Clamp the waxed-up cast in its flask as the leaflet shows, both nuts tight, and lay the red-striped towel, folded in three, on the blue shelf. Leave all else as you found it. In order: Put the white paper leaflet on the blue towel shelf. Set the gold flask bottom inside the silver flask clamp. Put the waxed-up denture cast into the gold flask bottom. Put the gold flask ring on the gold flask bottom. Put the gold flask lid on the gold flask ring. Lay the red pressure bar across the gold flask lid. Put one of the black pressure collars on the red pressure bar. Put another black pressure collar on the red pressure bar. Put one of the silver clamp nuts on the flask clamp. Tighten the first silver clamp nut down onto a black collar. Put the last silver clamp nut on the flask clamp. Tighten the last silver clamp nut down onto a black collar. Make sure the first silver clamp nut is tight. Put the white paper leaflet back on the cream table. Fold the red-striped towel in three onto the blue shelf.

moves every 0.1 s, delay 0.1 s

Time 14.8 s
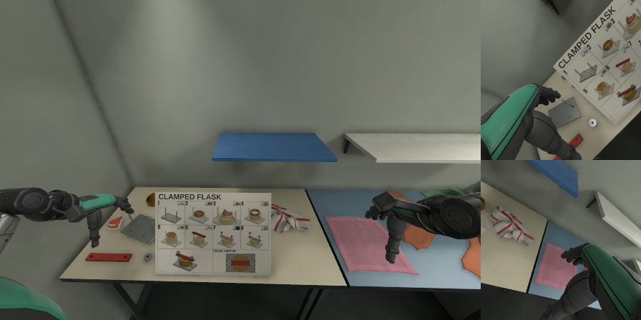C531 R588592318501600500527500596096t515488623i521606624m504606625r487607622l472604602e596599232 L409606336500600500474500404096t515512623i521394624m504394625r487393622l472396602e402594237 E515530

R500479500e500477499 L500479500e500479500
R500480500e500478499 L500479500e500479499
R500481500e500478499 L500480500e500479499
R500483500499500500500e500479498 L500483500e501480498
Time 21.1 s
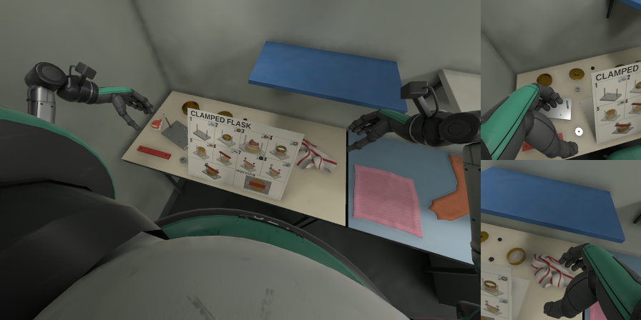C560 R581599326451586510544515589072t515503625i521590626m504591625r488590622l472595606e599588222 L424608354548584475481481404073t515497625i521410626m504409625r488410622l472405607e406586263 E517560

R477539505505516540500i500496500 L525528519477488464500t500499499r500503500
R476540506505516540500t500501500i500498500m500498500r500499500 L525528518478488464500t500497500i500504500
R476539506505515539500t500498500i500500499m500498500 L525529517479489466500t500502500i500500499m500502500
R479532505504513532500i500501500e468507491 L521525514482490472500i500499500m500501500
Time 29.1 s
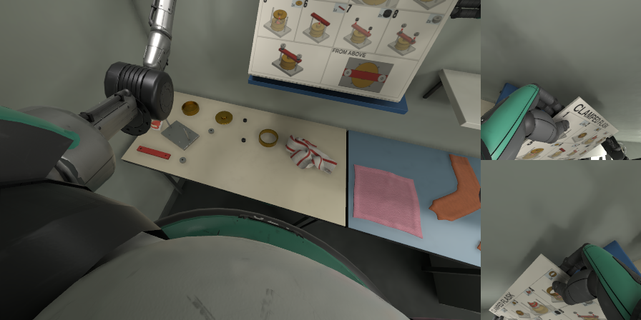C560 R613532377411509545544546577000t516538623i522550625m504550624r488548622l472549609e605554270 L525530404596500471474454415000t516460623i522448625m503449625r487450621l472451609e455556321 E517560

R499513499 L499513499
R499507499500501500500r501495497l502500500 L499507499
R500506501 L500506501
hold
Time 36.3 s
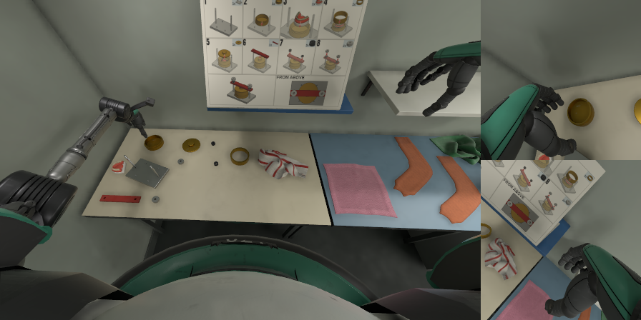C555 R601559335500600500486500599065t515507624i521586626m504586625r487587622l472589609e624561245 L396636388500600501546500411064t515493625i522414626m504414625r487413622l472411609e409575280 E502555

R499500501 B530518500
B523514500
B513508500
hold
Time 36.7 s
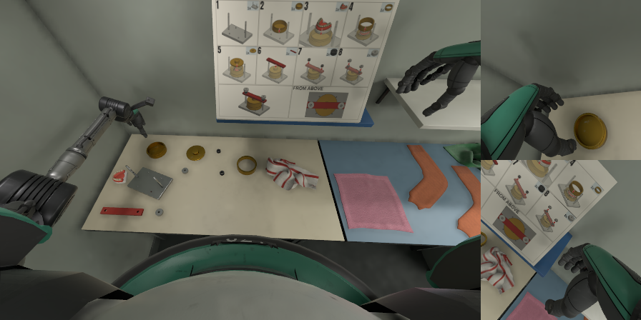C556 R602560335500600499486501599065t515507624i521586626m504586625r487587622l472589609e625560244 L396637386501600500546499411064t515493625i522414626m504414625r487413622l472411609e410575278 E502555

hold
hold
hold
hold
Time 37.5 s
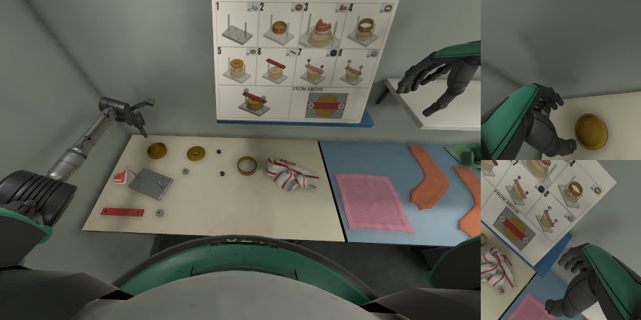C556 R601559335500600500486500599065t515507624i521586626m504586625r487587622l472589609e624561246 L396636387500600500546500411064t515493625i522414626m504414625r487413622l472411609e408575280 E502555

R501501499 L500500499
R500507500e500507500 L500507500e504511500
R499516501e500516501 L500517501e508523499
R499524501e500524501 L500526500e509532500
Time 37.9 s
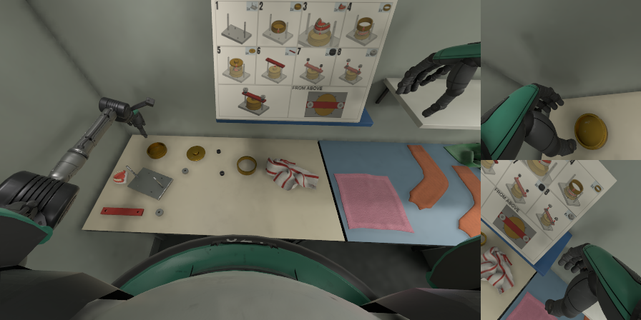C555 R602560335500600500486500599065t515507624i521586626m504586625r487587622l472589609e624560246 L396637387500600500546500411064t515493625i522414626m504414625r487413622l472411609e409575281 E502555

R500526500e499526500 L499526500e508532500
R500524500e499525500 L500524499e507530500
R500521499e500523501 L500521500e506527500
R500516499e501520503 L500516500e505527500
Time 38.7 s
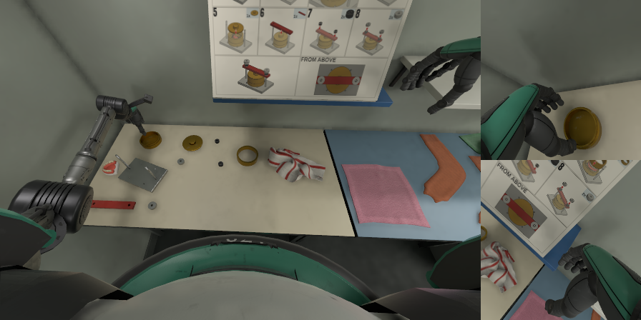C556 R601558333500600500486500599065t515507624i521586626m504586625r487587622l472589609e624561245 L396635385500600500546500411064t515493625i522414626m504414625r487413622l472411609e414581278 E502555

hold
hold
Lt500503500i499495499m500499500
Lt500515499i500482496m500489498r500495499l500498500
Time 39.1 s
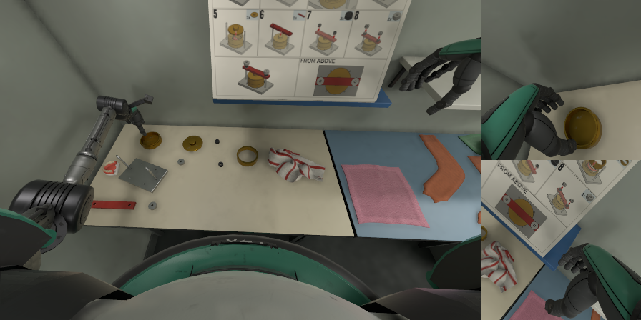C556 R601559333500600500486500599065t515507624i521586626m504586625r487587622l472589609e624561245 L396636385500600500546500411064t515493625i522414626m504414625r487413622l472411609e414581279 E502555

L500500500t500529493i500469489m500474493r500486498l499490496
Lt500536485i500468487m500464487r500472492l498478489
Lt499529484i500474486m500467485r500463485l498471481
Li500485490r500473487l498475479
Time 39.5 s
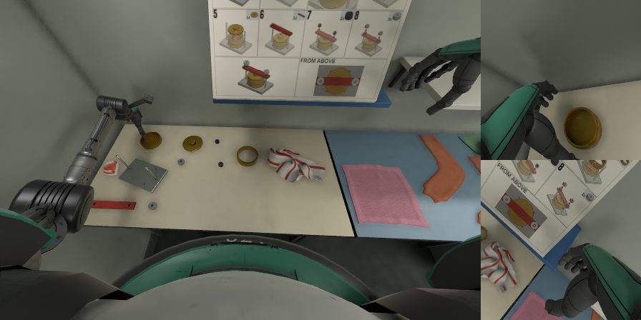C556 R601559333500600500486500599065t515507624i521586626m504586625r487587622l472589609e624561245 L396636385500600500546500411096t515525616i521381614m504384617r487393617l471395602e414581279 E502555

Lt501506494m500491494l499485485
Lt501502497r500494495
Lt501498501i500500501m500501501r500500501l501500500
L501509500t500492506i500506506m500508506r500507506l502509509
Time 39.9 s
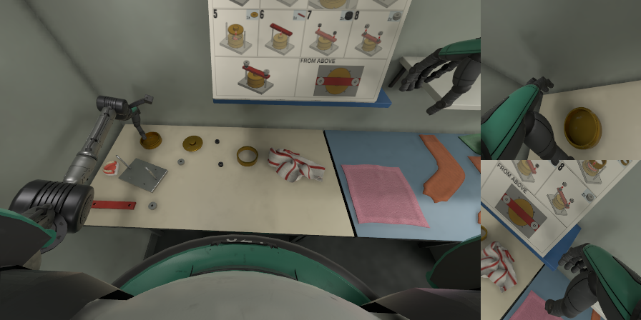C556 R601559333500600500486500599065t515507624i521586626m504586625r487587622l472589609e624561245 L396636385500600500546500411096t515536607i521371607m504370608r487371606l470377586e414581279 E502555

L502521500t500488510i500512510m500512510r500512509l502511511
L504528501t500489509i500513510m500512510r500513509l501505505
L504529501500499501500t500492505i500511508m500510507r500505504l500504503
L503521500i500506504r500504503
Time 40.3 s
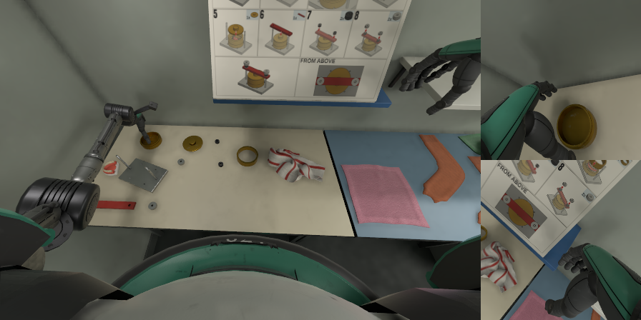C556 R601559333500600500486500599065t515507624i521586626m504586625r487587622l472589609e624561245 L397644386500600500546500411096t515524617i521382617m504382619r487383615l472387596e417581280 E502555

R500500500 L501509500t500497501r500502502
Lt500499501i500504502m500502501
Lt500507496i500501500m500500501r500501500
Lt500502499r500501500
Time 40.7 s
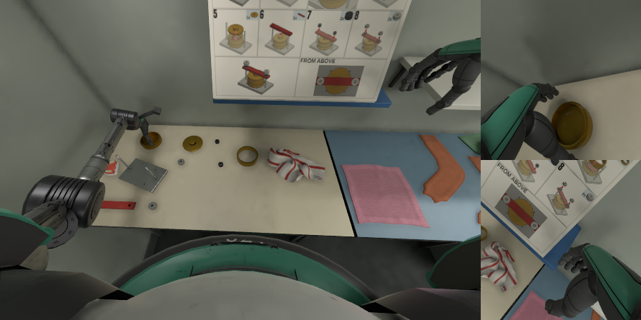C556 R601559333500600500486500599065t515507624i521586626m504586625r487587622l472589609e624561245 L397648386500600500547500412096t515520619i521388621m504387621r487386618l472389597e419581282 E502555

L499504501t500495502i500502501m500502501
L498510503t500499501i500498500m500501500r500499500
L498516504t500497502i500499500r500500501
L499519502t500494502i500504501m500502500
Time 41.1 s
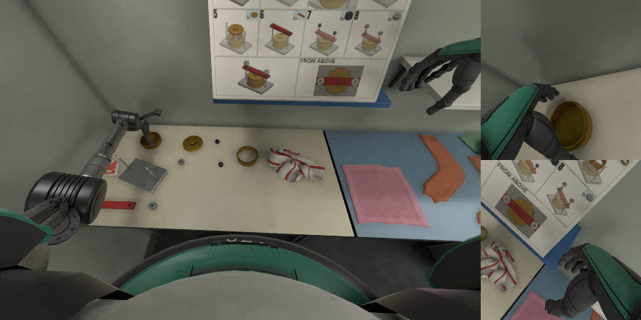C556 R601559333500600500486500599065t515507624i521586626m504586625r487587622l472589609e624561245 L397651386500600500547500412096t515521619i521388621m504387622r487386617l472389597e419580283 E502555

L499520501t500498501i500500499m500499500r500501500
L500517500
L500510500t500502499i500497499
L500504500500500500500
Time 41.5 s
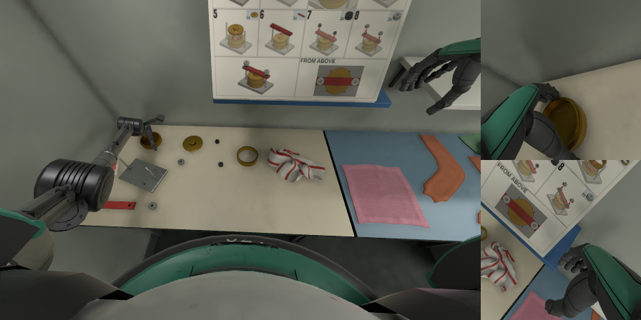C556 R601559333500600500486500599065t515507624i521586626m504586625r487587622l472589609e624561245 L396659387500600500547500412096t515518620i521388620m504387622r487387618l472389597e423577288 E502555

hold
hold
L500501499
L500502499
L500502500
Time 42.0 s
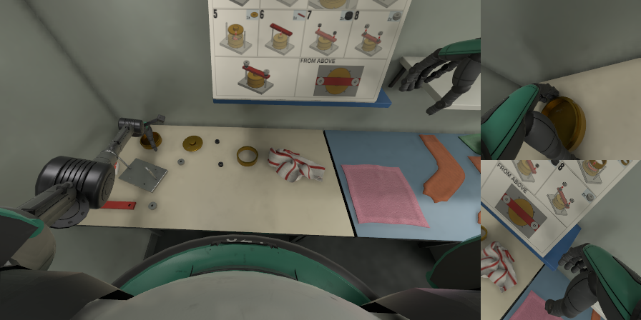C556 R601559333500600500486500599065t515507624i521586626m504586625r487587622l472589609e624561245 L396659387500600500547500412096t515519619i521387620m504387622r487386617l472389597e424576289 E502555

hold
L500500500
hold
Lm500500499
L500502500
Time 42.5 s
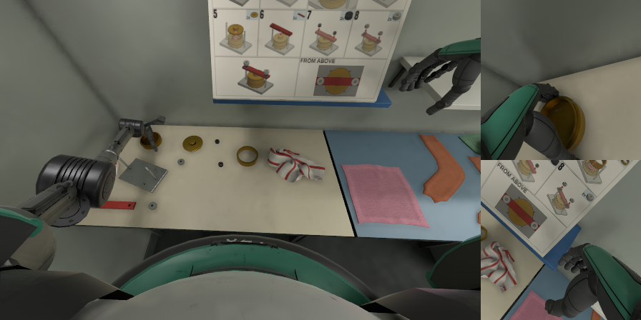C556 R601559333500600500486500599065t515507624i521586626m504586625r487587622l472589609e624561245 L396660387500600500547500412096t515519619i521387620m504386622r487386617l472389597e424576290 E502555

L500503500
hold
Lm500500501
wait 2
L499497499t500495503i500505503m500504503r500504503l500506504
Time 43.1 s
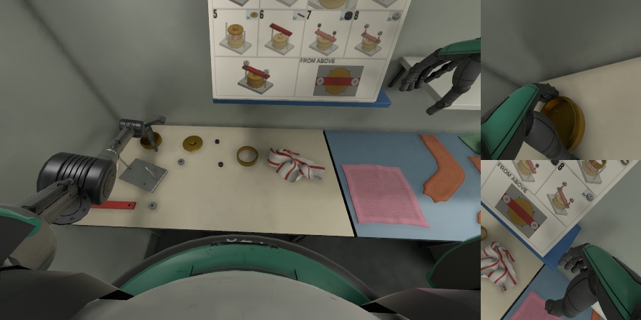C556 R601559333500600500486500599065t515507624i521586626m504586625r487587622l472589609e624561245 L396660387499600501547501412096t515519619i521387620m504387621r487386617l472389597e425575291 E502555

L499492498t500489505i500510505m500510504r500510504l500510507
L500492499t500488505i500512505m500513504r500511504l500510507
Lt500488503i500512503m500512502r500511502l500508505
L500499500t500491501i500509501m500511500r500510500l500506503
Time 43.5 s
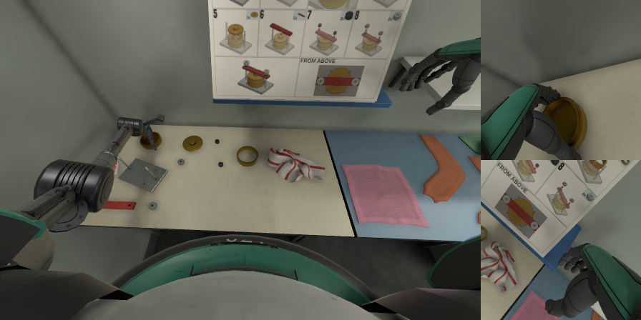C556 R601559333500600500486500599065t515507624i521586626m504586625r487587622l472589609e624561245 L396658387500600500547500412096t515510623i521396625m504395625r487395621l472397603e423578288 E502555

Lt500498500i500501500m501500500r500506500
Lt500484503i499507502m500503501
Lt501466503i499515503m500507501
Lt502454500i499522502m500512500
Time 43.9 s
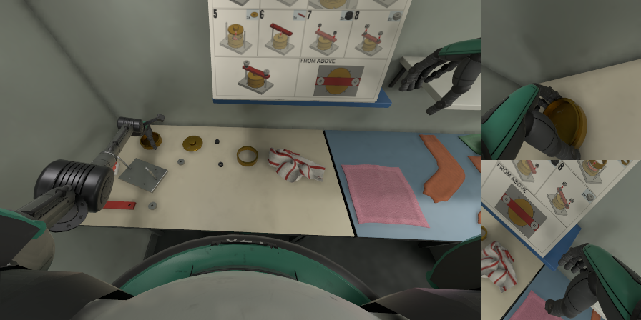C556 R601559333500600500486500599065t515507624i521586626m504586625r487587622l472589609e624561245 L396658387500600500547500412092t515507624i521401625m504399625r487403622l472403606e423577288 E502555

Li499523502m500513500r500507501
Lt501458499i499524502m500514500
Lr501508501
Lt500458499
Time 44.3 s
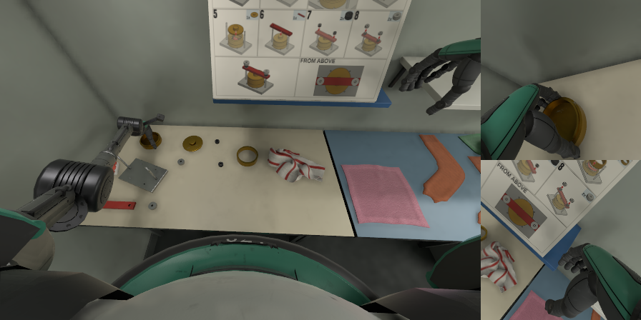C556 R601559333500600500486500599065t515507624i521586626m504586625r487587622l472589609e624561245 L396658387500600500547500412089t516503625i521401626m504399625r487403622l472404606e423577288 E502555

hold
L500498500
L500488499
L500479495500503500500
L501477481501511500500
L505481464501520500500
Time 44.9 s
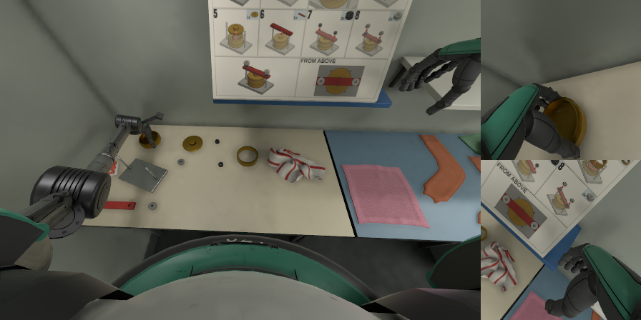C556 R601559333500600500486500599065t515507624i521586626m504586625r487587622l472589609e624561244 L396654386500600499546500411088t516503625i521401626m504399625r487403622l472404606e421580284 E502555

L515487455500527500500t498459498m501514500
L529491455500533500500
L529495453500536500500e466494455
L518496449499538499500
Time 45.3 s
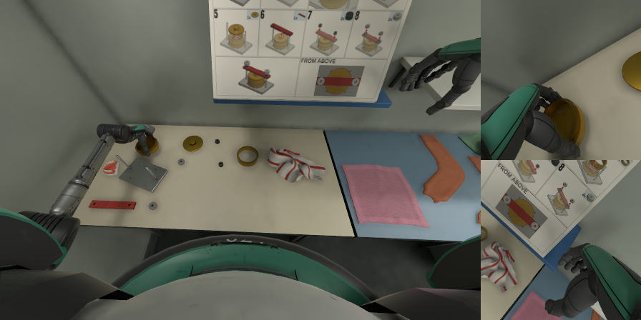C556 R601559333500600500486500599065t515507624i521586626m504586625r487587622l472589609e624561245 L403649370499600500511500401087t516502625i521402626m504399625r487403622l472403606e408586262 E502555

L501497446499537499500
L489498445500534499500
L485499455500526499500
L488501470500518499500
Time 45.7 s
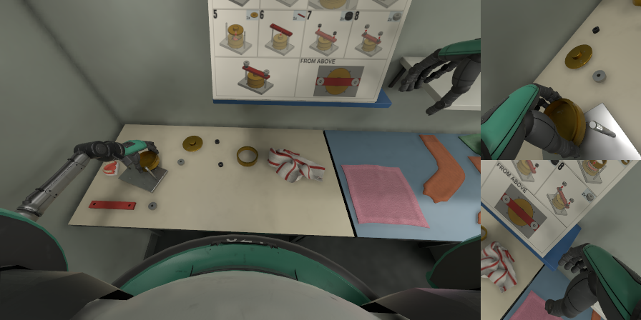C556 R601559333500600500486500599065t515507624i521586626m504586625r487587622l472589609e624561245 L405649347499600500460500409087t516502625i521402626m504399625r487402622l472403606e393578245 E502555

L494502485500510500500
L497500495t497460498m500514500
hold
hold
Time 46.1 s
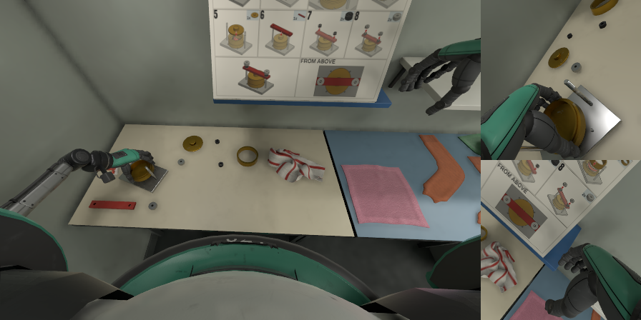C556 R601559333500600500486500599065t515507624i521586626m504586625r487587622l472589609e624561245 L402651339500600500444500417087t515502625i521402626m504399625r487402622l472403606e390575241 E502555

hold
hold
L501499498502500501500
L501501497504500502500
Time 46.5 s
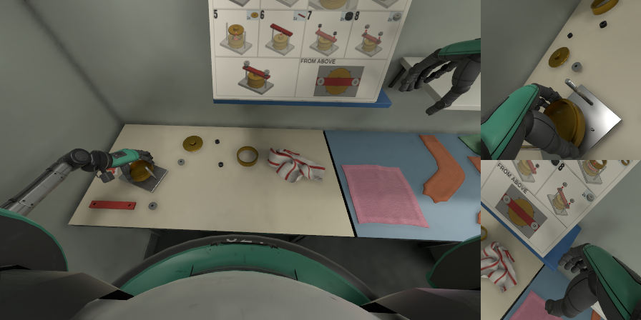C556 R601559333500600500486500599065t515507624i521586626m504586625r487587622l472589609e624561245 L402651339500600500444500417087t514502625i521402626m504399625r487402622l472403606e390575241 E502555

L501505496503500502500
L500507498502500502500t500459499i500522502r502508501
L500507499
L500504500501500500500
